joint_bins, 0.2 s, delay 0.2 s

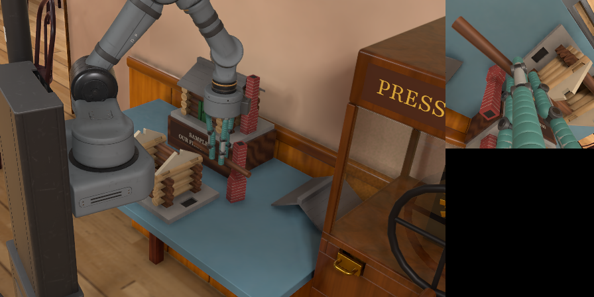R joints -77 93 27 119 -10 38 51, 407 66 208, 1 0 -100, -98 -22 -1, 25. Torso joints 863. Base. Camera -308 -1050 997, 47 73 -50, 86 -51 7

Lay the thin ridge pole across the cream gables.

111 117 124 137 130 123 157 30 128 128 128 128
